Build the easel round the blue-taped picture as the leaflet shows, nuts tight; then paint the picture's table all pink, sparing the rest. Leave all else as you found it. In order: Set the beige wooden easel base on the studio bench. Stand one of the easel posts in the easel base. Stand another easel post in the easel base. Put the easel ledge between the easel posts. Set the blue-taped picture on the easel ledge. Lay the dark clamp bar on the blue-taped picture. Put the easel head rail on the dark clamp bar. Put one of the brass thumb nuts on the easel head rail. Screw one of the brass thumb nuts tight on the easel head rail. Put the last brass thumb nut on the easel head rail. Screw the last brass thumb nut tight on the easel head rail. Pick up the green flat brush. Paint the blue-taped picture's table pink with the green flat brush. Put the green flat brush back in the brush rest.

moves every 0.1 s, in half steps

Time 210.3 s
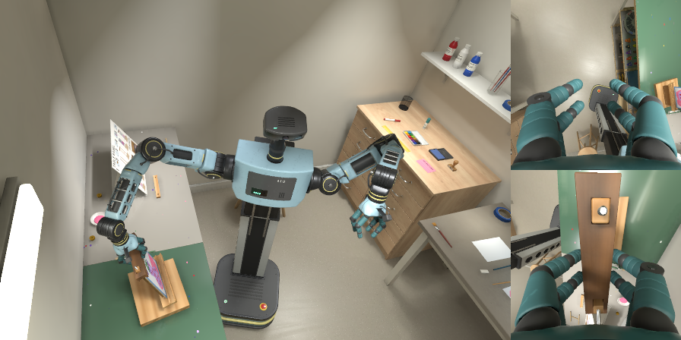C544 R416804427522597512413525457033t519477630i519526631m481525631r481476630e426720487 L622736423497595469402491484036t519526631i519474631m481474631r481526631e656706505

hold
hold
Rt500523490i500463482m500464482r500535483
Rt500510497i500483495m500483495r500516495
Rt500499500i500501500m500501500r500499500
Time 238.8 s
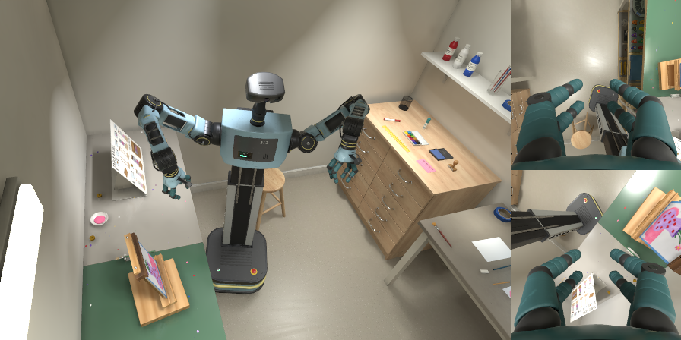C544 R452764479515596523447527419039t518472631i519528631m481528631r481472632e415710538 L612738488500595469404491474036t519526631i519474631m481474631r481526631e638706574

R499556504e499552498 L499556504e502552499
R501550502e499550498 L501552502e500550500
R501548502e499550498 L501548502e499548498
R501546502e502548499 L501546502e499548498
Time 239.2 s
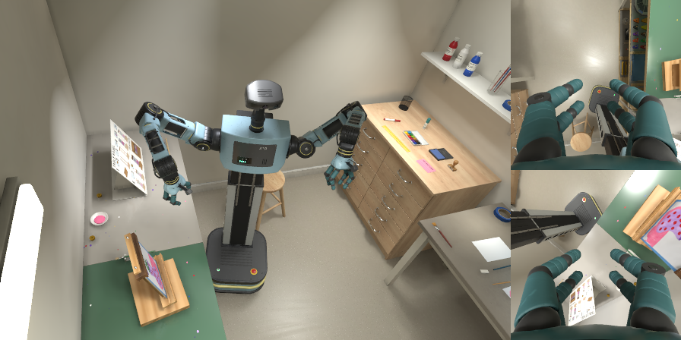C544 R452773479515596523447527419039t518472631i519528631m481528631r481472632e414719537 L612747488500595469404491474036t519526631i519474631m481474631r481526631e639716574

R499548503e500550500 L501548502e499550498
R499550503e500550500 L499550504e500550500
R499548503e500550500 L499548504e500548500
R501550502e499548498 L499548504e500548500
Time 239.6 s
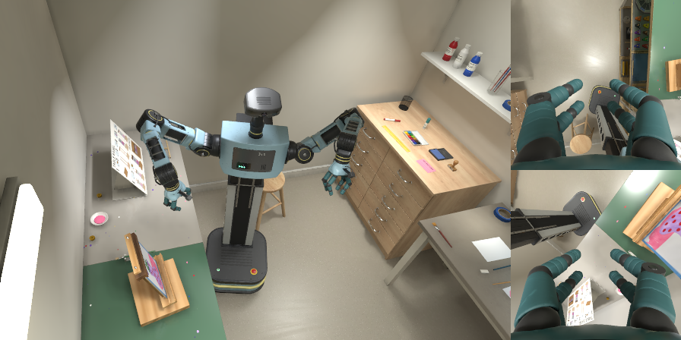C544 R452782479515596522447527419039t518472631i519528631m481528631r481472632e414728537 L612756488500595469404491474036t519526631i519474631m481474631r481526631e639725574

R501548502e502548499 L501548502e499548498
R501550502e502550499 L501550502e499550498
R501548502e500552500 L501550502e499552498
R499550503e500552500 L501550502e500550500
